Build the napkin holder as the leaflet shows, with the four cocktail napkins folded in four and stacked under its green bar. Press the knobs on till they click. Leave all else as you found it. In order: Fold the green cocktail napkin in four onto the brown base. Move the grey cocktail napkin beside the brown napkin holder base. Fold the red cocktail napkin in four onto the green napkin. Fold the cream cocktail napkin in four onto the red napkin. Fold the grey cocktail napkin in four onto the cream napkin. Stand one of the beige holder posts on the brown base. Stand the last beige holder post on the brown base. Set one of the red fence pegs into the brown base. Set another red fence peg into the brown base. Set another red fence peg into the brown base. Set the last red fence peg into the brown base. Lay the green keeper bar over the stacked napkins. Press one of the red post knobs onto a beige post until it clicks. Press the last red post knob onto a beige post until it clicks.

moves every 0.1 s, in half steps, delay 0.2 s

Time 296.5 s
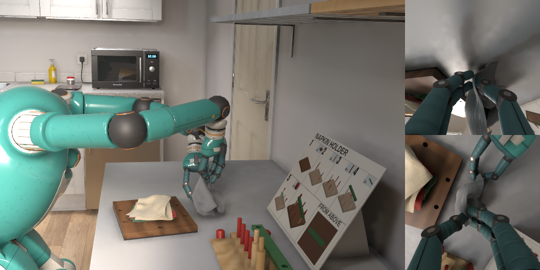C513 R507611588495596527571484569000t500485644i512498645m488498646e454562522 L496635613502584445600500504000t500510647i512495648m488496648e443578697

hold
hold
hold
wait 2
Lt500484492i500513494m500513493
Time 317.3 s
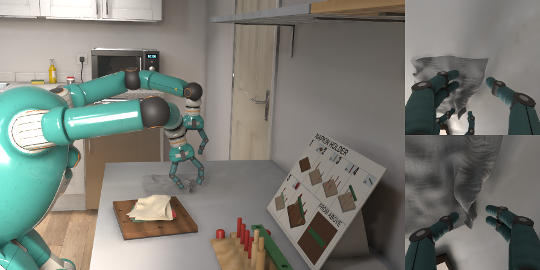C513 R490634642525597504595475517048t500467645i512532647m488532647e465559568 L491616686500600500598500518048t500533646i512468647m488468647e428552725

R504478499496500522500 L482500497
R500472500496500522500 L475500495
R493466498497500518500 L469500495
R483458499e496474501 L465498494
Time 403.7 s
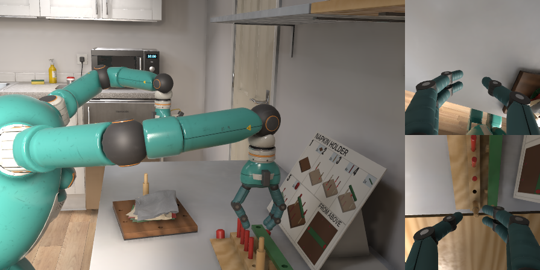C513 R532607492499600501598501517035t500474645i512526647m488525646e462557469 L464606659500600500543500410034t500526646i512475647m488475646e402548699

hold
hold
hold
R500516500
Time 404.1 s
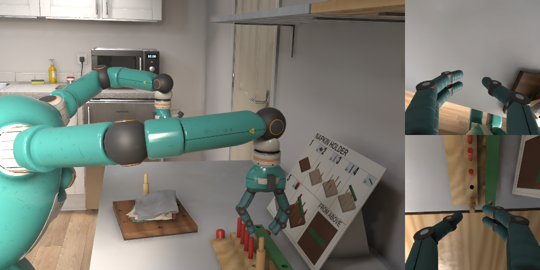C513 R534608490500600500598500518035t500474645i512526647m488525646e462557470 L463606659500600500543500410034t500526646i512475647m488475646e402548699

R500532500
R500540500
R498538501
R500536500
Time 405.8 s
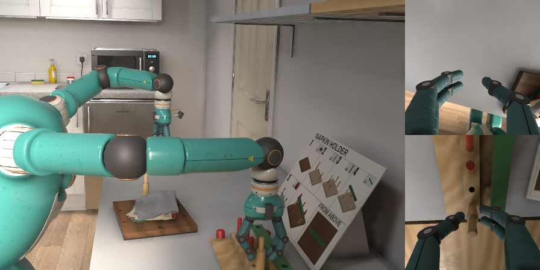C513 R534624490500600500598500517025t500478646i512520647m488521647e462563468 L464606659500600500543500410034t500526646i512475647m488475646e402548699

Rt500506500i500494500m500494500
Rt500506500i500494500m500494500
Rt500500499i500499499m500494499
Rt500503499i500497499m500499500
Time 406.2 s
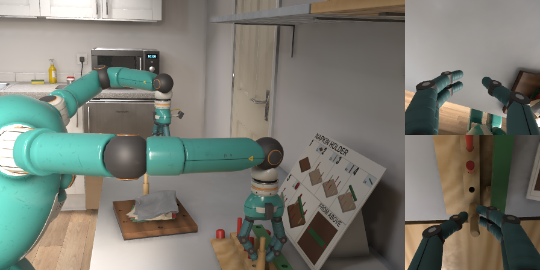C513 R534624490500600500598500517013t500484646i512515648m488515647e462563468 L464606659500600500543500410034t500526646i512475647m488475646e402548699

Rt500510496i500491497m500495498
Rt500518493i500487495m500490496
Rt500516493i500487495
Ri500486495
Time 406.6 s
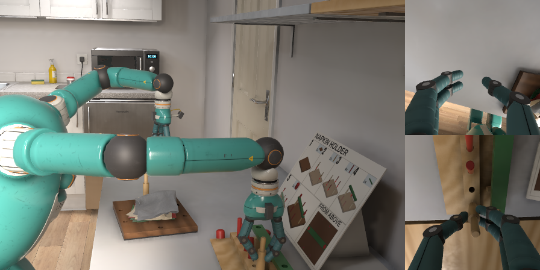C513 R534624490500600500598500517010t500486646i512514647m488512647e462563468 L464606659500600500543500410034t500526646i512475647m488475646e402548699

Rt500514494
Ri500486494
hold
R500498500
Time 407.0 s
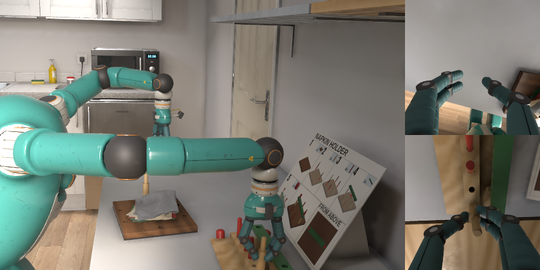C513 R534624490500600500598500517009t500487645i512514647m488512647e462563468 L464606659500600500543500410034t500526646i512475647m488475646e402548699

R500492500
R500486500
R500484500
R500482500
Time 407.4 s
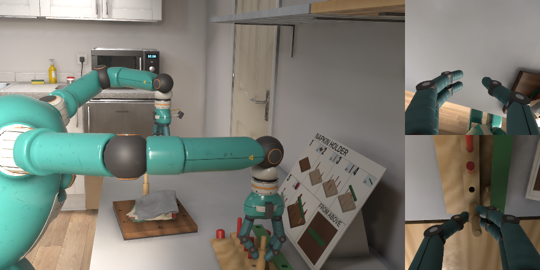C513 R534623490500600500598500517009t500487645i512514647m488512647e462563468 L464606659500600500543500410034t500526646i512475647m488475646e402548699

R500480500
R500478500
R500474500
R497470503
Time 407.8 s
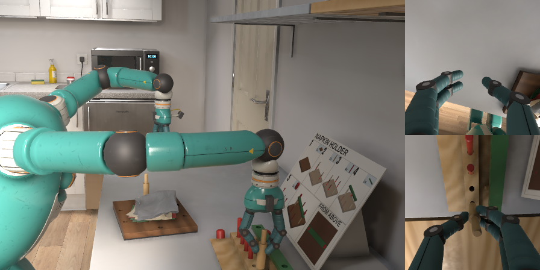C513 R534619490500600500598500517009t500487645i512514647m488512647e462562468 L464606659500600500543500410034t500526646i512475647m488475646e402548699

R478472517e488480489
R460478533e479478477
R449484544e478482475
R444486550
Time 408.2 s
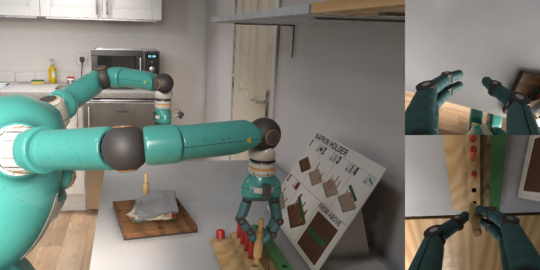C513 R531613492500600500598500517009t500487645i512514647m488512647e461559467 L464606659500600500543500410034t500526646i512475647m488475646e402548699

R439490556
R437494561i500485494m500490496
R432500566
R429502569t500516493i500484493m500488495
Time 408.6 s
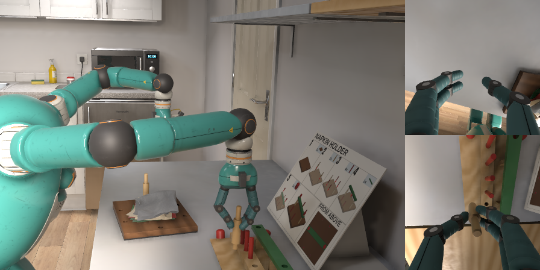C513 R516611505500600500598500517009t500487645i512514647m488512647e456555461 L464606659500600500543500410034t500526646i512475647m488475646e402548699

R427502570
R427502570t500518491i500482492m500487494e499488502
R429502571
R427500572t500516493i500484494m500490496
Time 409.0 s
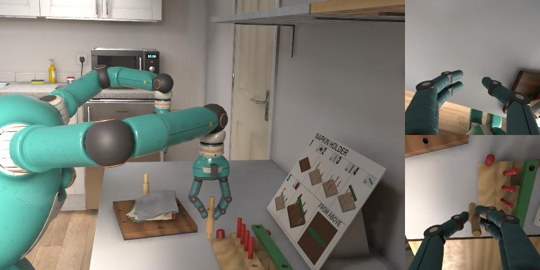C513 R501611520500600500598500517009t500487645i512514647m488511646e455554461 L464606659500600500543500410034t500526646i512475647m488475646e402548699

R427500572t500513495i500486495m500492497
R429502569502500499500
R434504565i500486494
R439506560t500514494e520492534
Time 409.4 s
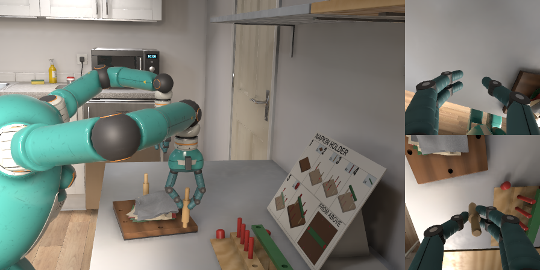C513 R487611534500600499598500517009t500486646i512514647m488511646e457553464 L464606659500600500543500410034t500526646i512475647m488475646e402548699

R448510551e519490536
R456514542
R465516536
R471516527
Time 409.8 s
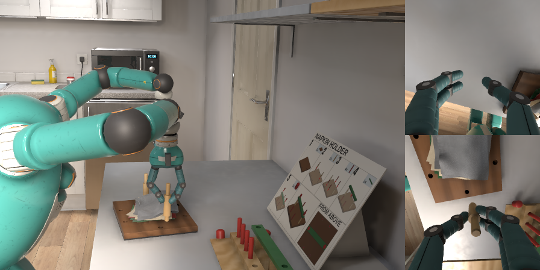C513 R474613547501600500598500517009t500486646i512513647m488511646e463551473 L464606659500600500543500410034t500526646i512475647m488475646e402548699

R484512515
hold
hold
hold
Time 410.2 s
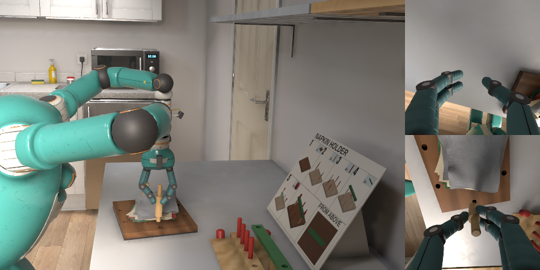C513 R470616551500600500598500517009t500486646i512513647m488511646e465552476 L464606659500600500543500410034t500526646i512475647m488475646e402548699

R502506501502498499500
R502512501503498495500
R502514499502500493500
R502512499502500493500
R502508501
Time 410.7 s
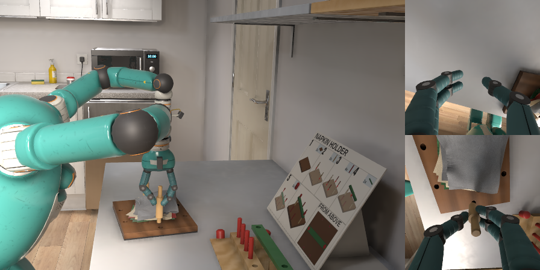C513 R470618551503600501598497518009t500486646i512513647m488511646e465553475 L464606659500600500543500410034t500526646i512475647m488475646e402548699

hold
hold
hold
R498502499
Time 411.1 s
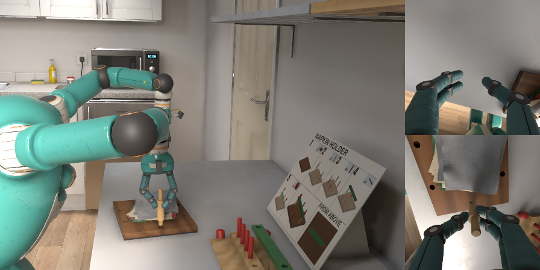C513 R471619551505600502598495518009t500486646i512513647m488511646e465554475 L464606659500600500543500410034t500526646i512475647m488475646e402548699

R497502497
R499502498
R500504500
R500506500
R500506500
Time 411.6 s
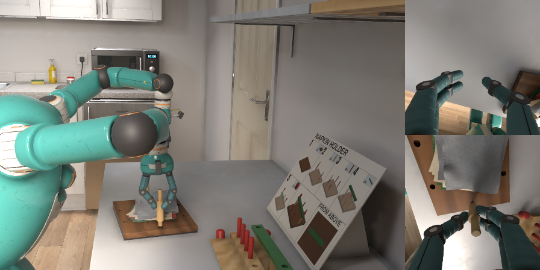C513 R470619551505600502598495518009t500486646i512513647m488511646e464554475 L464606659500600500543500410034t500526646i512475647m488475646e402548699

R500506500
R500506500
R500508500
R500508500
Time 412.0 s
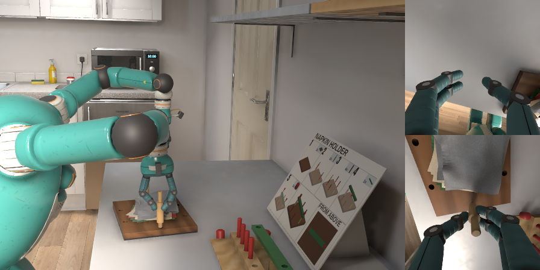C513 R470621551505600502598495518009t500486646i512513647m488511646e465554475 L464606659500600500543500410034t500526646i512475647m488475646e402548699

R500510500
R498510501
R498510501
R500508500
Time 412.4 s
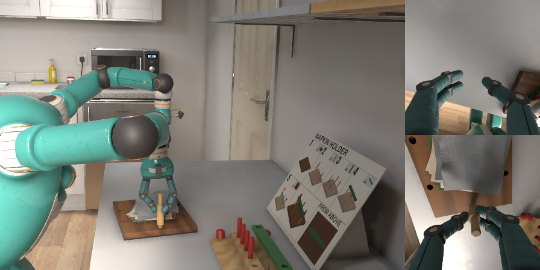C513 R470623551505600502598495518009t500486646i512513647m488511646e465556475 L464606659500600500543500410034t500526646i512475647m488475646e402548699

R500508500
R500508500
R500506500
R500508500t500515494i500485494
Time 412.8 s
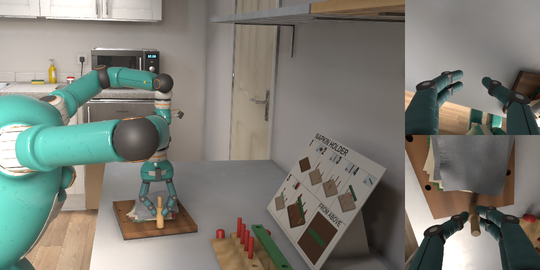C513 R470624551505600502598495518009t500486646i512513647m488511646e465556475 L464606659500600500543500410034t500526646i512475647m488475646e402548699

Rt500516492i500484493m500490495
Rt500518491i500482492m500488495
Rt500519491
hold
